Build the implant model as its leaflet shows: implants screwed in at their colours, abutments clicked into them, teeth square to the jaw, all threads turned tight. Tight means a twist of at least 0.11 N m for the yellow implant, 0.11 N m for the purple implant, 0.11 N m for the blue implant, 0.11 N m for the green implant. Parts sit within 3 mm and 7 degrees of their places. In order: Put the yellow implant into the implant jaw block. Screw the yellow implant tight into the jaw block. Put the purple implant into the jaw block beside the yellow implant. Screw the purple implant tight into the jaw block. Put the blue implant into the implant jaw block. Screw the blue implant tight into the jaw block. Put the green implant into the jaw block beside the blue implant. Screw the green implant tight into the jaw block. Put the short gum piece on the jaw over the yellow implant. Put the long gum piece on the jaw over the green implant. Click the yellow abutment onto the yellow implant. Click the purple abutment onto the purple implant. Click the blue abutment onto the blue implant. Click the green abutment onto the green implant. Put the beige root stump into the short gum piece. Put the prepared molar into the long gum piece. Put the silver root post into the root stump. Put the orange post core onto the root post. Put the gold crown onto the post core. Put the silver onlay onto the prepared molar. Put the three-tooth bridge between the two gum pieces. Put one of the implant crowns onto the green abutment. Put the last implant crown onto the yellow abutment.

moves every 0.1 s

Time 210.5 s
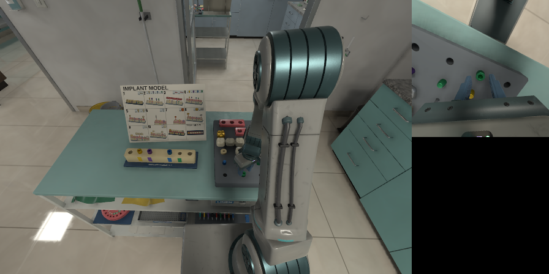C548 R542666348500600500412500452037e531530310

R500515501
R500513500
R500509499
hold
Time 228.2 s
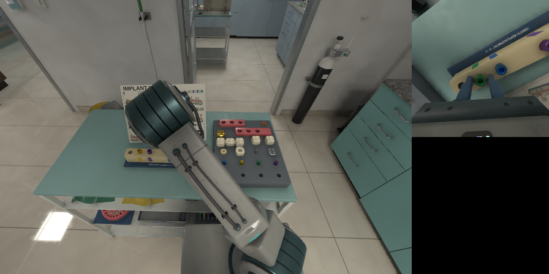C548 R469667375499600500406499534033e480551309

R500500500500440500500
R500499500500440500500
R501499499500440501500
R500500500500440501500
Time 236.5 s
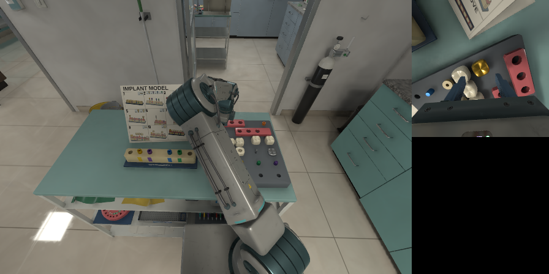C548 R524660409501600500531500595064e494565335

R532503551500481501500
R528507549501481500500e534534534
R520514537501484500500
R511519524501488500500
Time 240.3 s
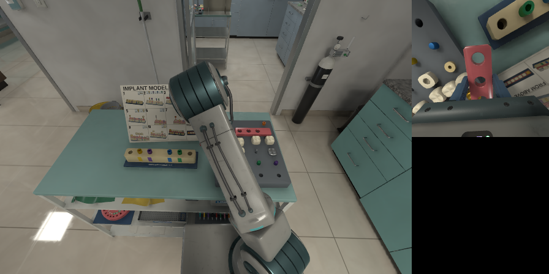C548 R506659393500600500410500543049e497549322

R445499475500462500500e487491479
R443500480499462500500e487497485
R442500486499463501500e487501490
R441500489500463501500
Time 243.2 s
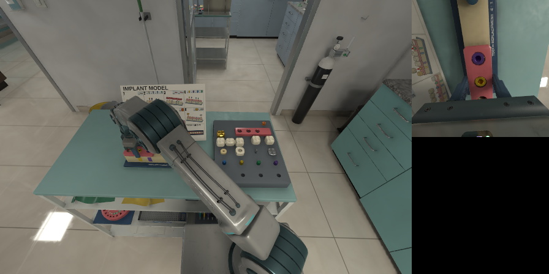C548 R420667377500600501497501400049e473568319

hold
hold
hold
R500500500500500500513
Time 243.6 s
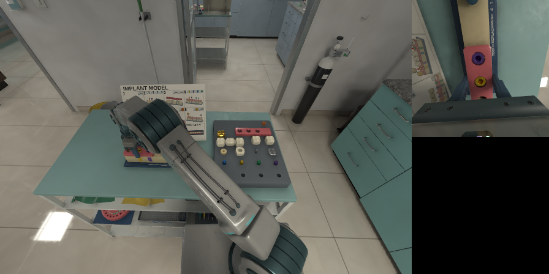C548 R421667377500600501497501400049e473568319

hold
hold
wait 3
R504490501499499500500
R510482502
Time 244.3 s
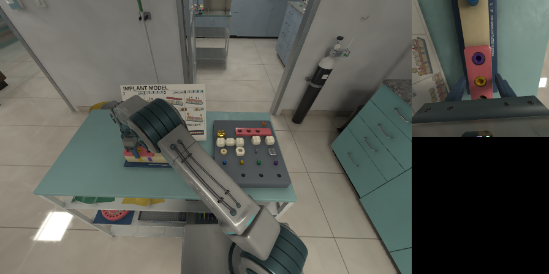C548 R422665377500600500498500400062e474567319

R526481507
R543488510
R554494514
R556497514
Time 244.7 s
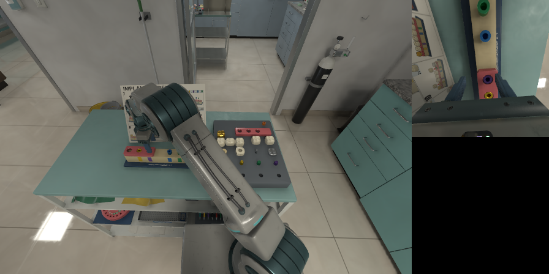C548 R438661381500600500498500400062e482559320

R555499514
R555500514
R556500515e525487507
R556500515e524489507
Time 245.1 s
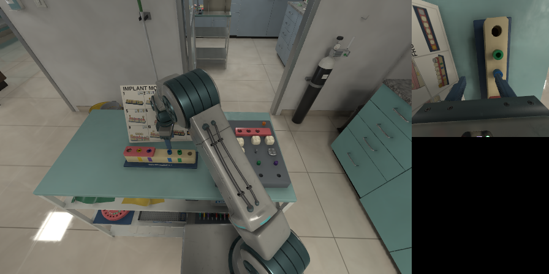C548 R458661386500600500498500400062e493553323

R556500515500500500500e525491507
R555500514500499500497e526492508
R556500514e527493509
R555499515e526494509
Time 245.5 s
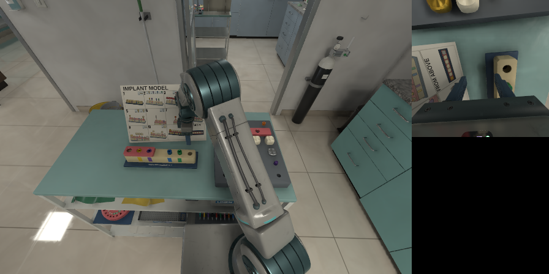C548 R483661393500600500499500400059e503549326

R556499515e526496509
R556500514e526498509
R556500514e527499510
R555500515500500500500e527501510
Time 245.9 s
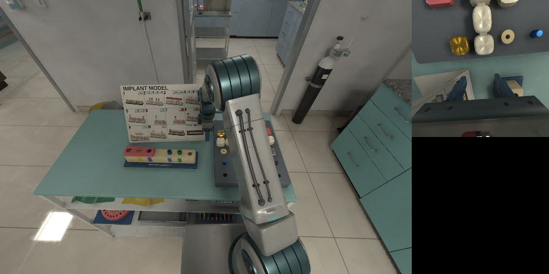C548 R505661399500600500499500400059e514548330

R555500515e527502510
R555500515e527504510
R555500515e527504510
R555500514e527506511
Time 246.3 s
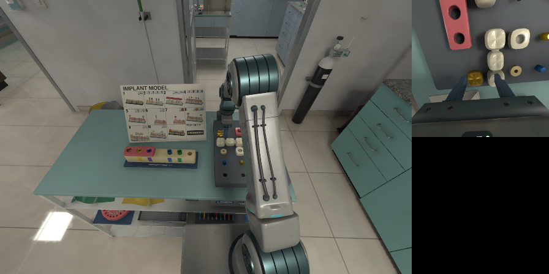C548 R524661404500600499499499400059e524549334

R556500514e527507511
R555500515500499500500e527509511
R554502515e527511511
R551504514e526513511
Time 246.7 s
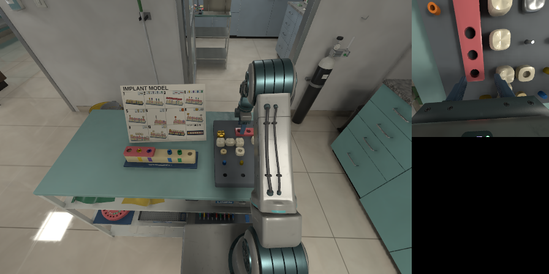C548 R549662410500600499500499400059e535553338

R541508510e521513510
R528510507e515512509
R514509504e508508506
Re503503502
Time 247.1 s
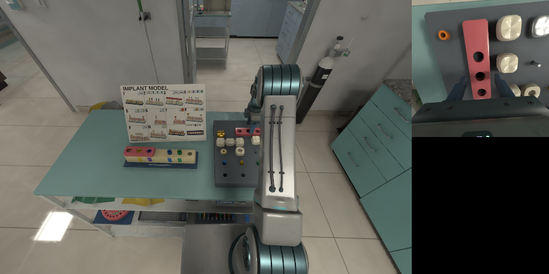C548 R559665413500600499500499400059e542557342

hold
hold
hold
R500507500501500501500
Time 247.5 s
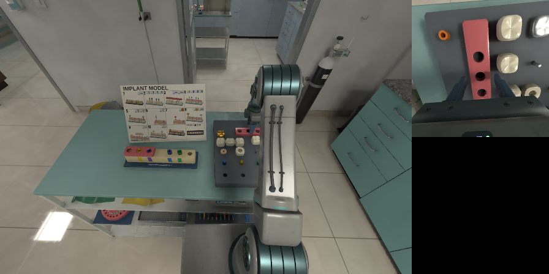C548 R559665413500600499500499400059e542557342

R500514500
R501519500
R500517501
R500511500
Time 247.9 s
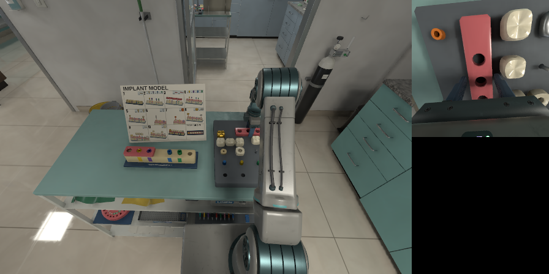C548 R559672413500600500500500400059e543560344

hold
R501501500
hold
R500500500500500500460
R500499500500500500460
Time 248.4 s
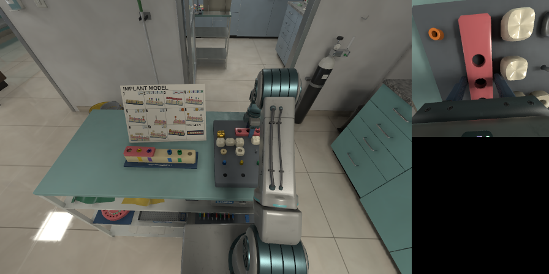C548 R559672413500600500500500400058e543561344

R500499500500500500460
R500499500500500500490
R500499500500500500490
R500499500500500500490
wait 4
R500487500
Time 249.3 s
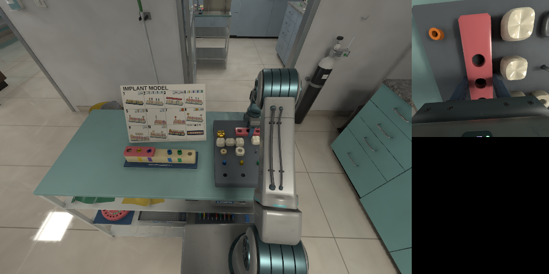C548 R559672413499600500500500400049e544561344

R499475499500503500500
R492467496500514499500
R481470492500528499500
R466478487499541499500e465482485
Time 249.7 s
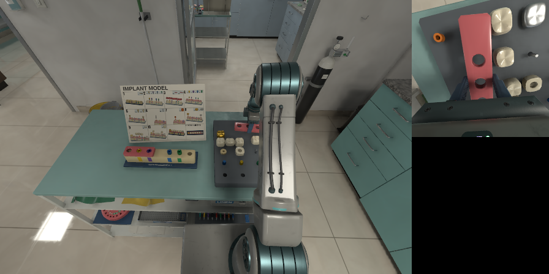C548 R556662412500600501481500402049e539555340

R456488482499549500500e458485485
R449496478499550500500
R448499478499548499500
R447500477499547499500
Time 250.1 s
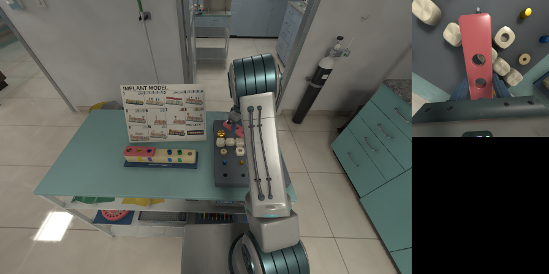C548 R537659404500600500424500435049e523549333

R447499478499547499500
R447499477500548499500
R447500478500548499500e456498479
R446500478500548500500e456501478
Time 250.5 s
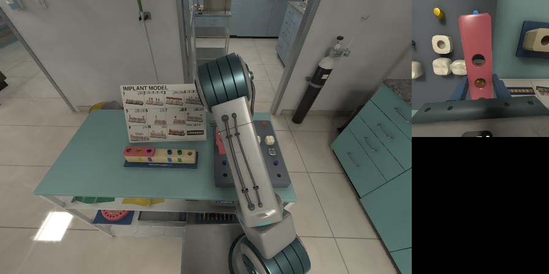C548 R518659396500600501401500487049e506547325

R446500478499548500500
R447500478499548500500
R448499478499547500500
R447499478500547499500
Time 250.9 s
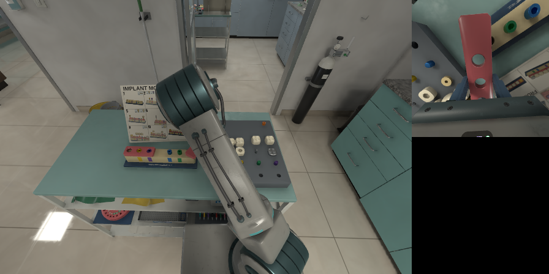C548 R494659386500600500418500557049e490548316

R448500478500547499500
R450501479500549499500e462513471
R455503481500550500500e465516474
R465506485500544500500
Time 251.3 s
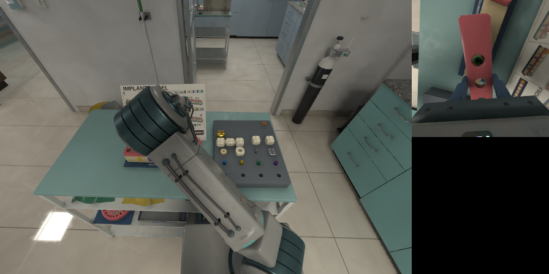C548 R476659379501600500463500593049e475553304

R476508490500534500500
R489506496500519500500
hold
R500500500500501501500
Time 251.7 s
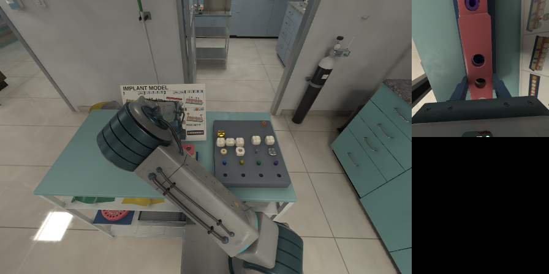C548 R468662375501600500503500600049e470556301

hold
hold
R501501499
R502504498
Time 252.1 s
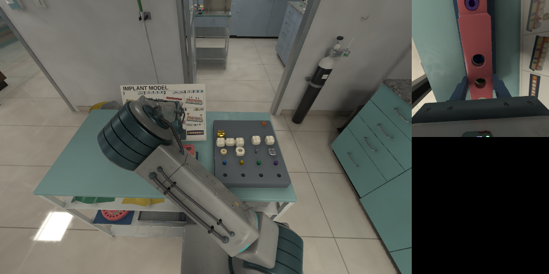C548 R468662375500600500503500600049e471556301

R502509499
R500513500
R500513500
R500510500
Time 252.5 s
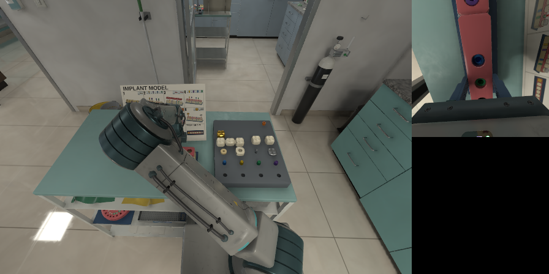C548 R468666375500600500503500600049e470558302

R501505500
hold
hold
R500501500500500500512
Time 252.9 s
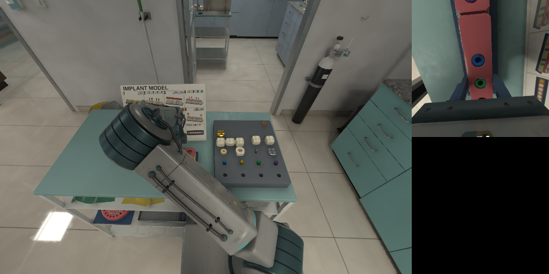C548 R468668375501600500503500600049e469559303

hold
R500500500
hold
hold
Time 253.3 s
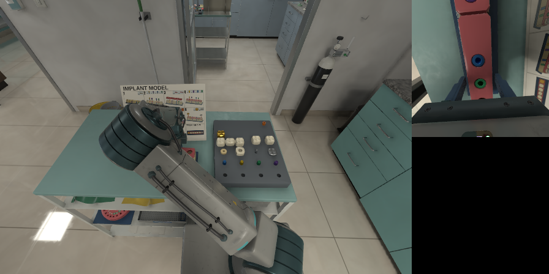C548 R468668375501600500503500600062e469559303

hold
R503488499500496501500
R509477499500491501500
R527476496500480500500
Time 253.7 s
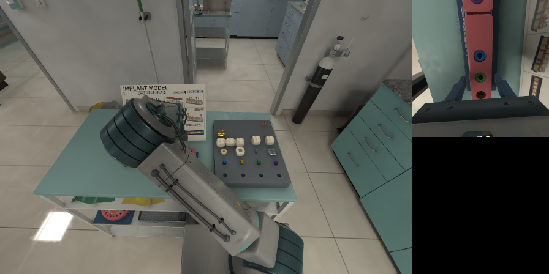C548 R470662375500600500495500600062e471556302

R545485493500470500500e527474502
R555493491500466500500
R558497491499467500500
R558500490499467500500
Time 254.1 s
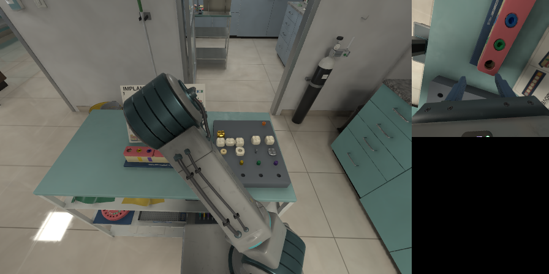C548 R492660371500600500451500587062e484545304

R559500491500468500470
R559500491500468500500
R558499491500468500500
R558500491499468500500
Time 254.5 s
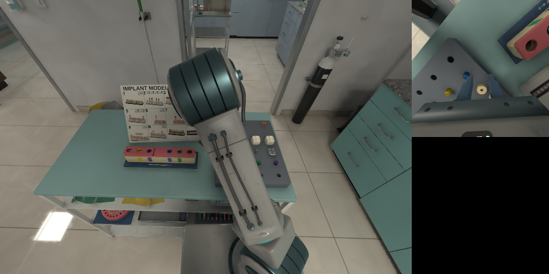C548 R515660368500600500418500558032e500538308

R558500491500468500500e537490509
R557502491500466500500e537492510
R553506492500464500500e536495511
R541512494500471500500e529501514
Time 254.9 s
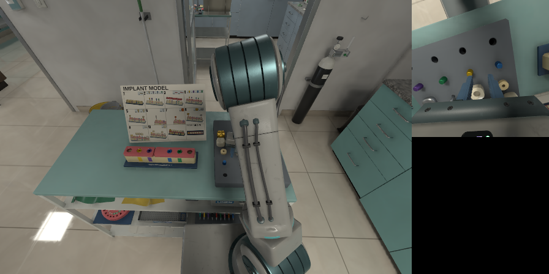C548 R537661365500600500401500515032e515534313

R527517495500480500500e519505516
R512513497500490500500e509505511
hold
hold
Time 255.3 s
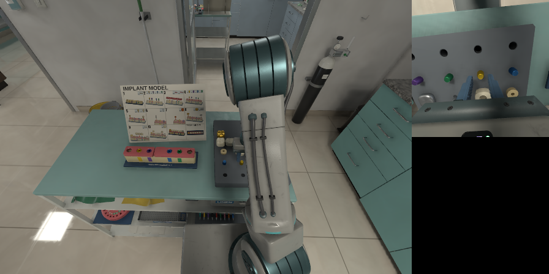C548 R542666363500600500400500502032e520536317

hold
hold
R500507501
R500513500
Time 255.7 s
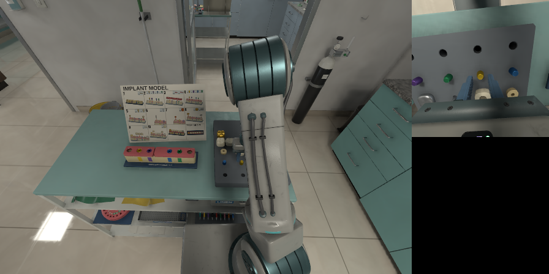C548 R542667364500600500400500502032e520536317

R500517500
R500515500
R500510499
R500505500
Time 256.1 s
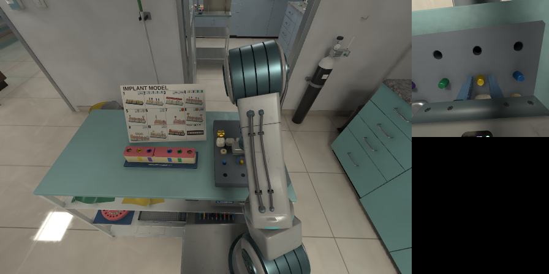C548 R542672363500600500400500502032e521539322

hold
hold
R500499500500500500468
hold
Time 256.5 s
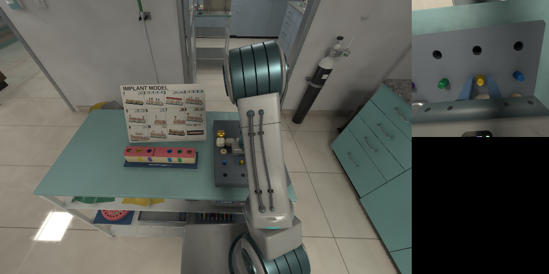C548 R542672364500600500400500502016e521539322

hold
hold
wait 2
R500486500500499500500
R497472500500496500500
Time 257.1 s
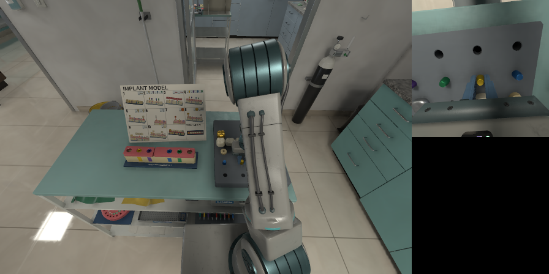C548 R542669363500600500400500501016e521538320

R485461501500490500500
R471462503500484500500
R455473506500480500500
R446486506500479500500
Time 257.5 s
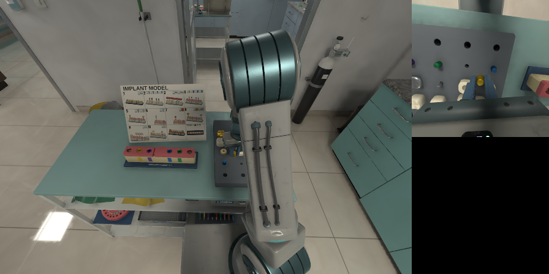C548 R529656365500600500402500479016e518532309

R441496506499479500500
R439499506499479500500e476505498
R439501506500480500500e475507499
R439501506500480501500e477508500
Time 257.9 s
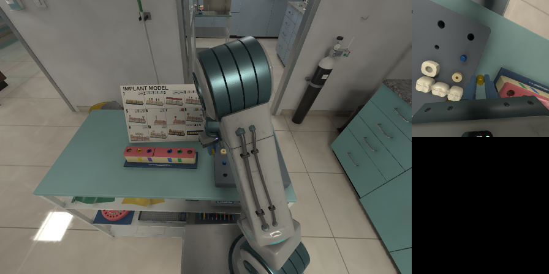C548 R505656367501600500412501453016e509533307

R440501506500480501500
R440500507500480501500
R440500506500480500500
R440500507500480500500
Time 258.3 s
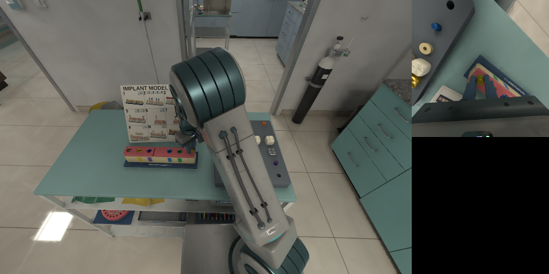C548 R481656370501600499429500430016e500537308

R440500506500480501500
R440500507500480501500
R440500506501480501500
R440500507501480501500e474521505
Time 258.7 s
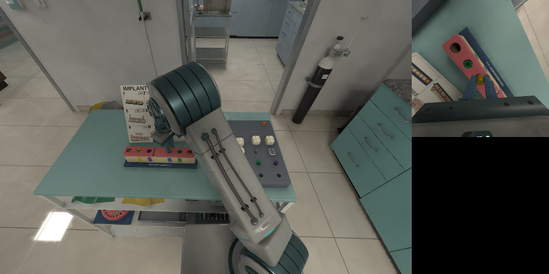C548 R459656372501600500448500415016e492544311

R439500506500481501500
R440500507500481500500
R441501506500479500500
R444503506500478501500
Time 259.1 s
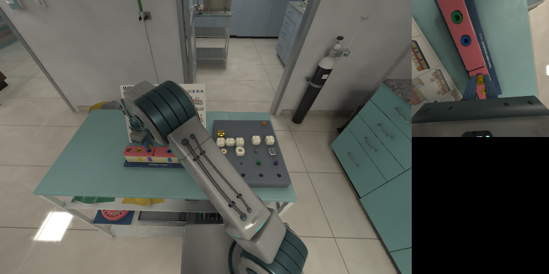C548 R432656375501600500477500403016e481554314

R454507505500479501500
R467510504500482501500
R483507502500489501500
R494502501
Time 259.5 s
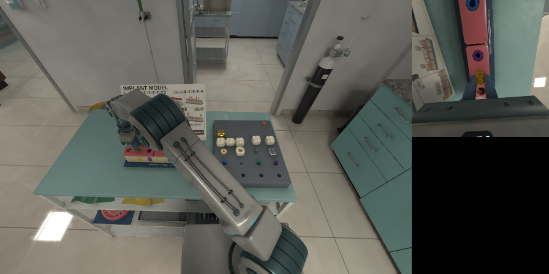C548 R421659376501600499497500400016e475564318

hold
hold
hold
R500502501
R500505501500500499500
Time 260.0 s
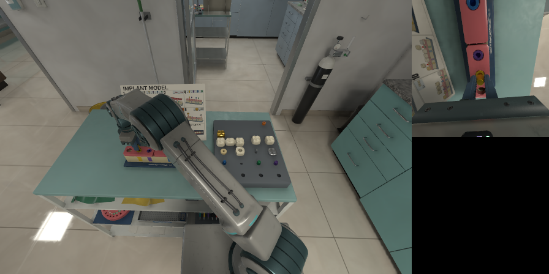C548 R421659377500600500497500400016e475564318

R500510501
R500513500
R500512500
R501509500
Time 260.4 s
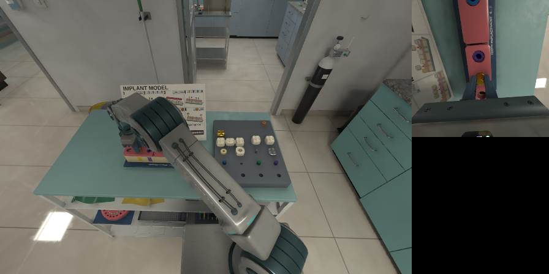C548 R420663377501600500497500400016e474567319

R500507500
R500509500
R500510500500500500500
hold
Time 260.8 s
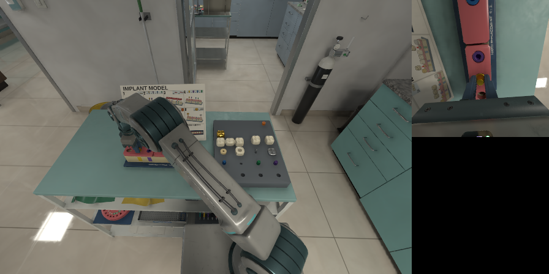C548 R420664377500600500497500400016e474567319

hold
R500505500
R500502500
R501500500
R501499500
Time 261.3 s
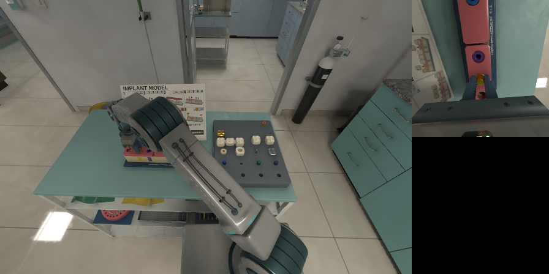C548 R421663377501600501497501400016e474566319

hold
hold
R500499500499500500514
hold
hold
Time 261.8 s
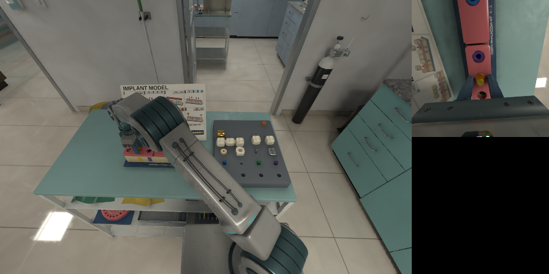C548 R421663377501600500497500400030e474566319

hold
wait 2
R503488500
R508476499
R525474498e514473490
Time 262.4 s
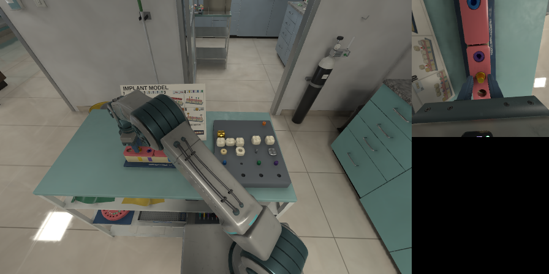C548 R422659376501600500497500400030e476563318

R543484496e521467490
R555493495
R558497495
R559499495
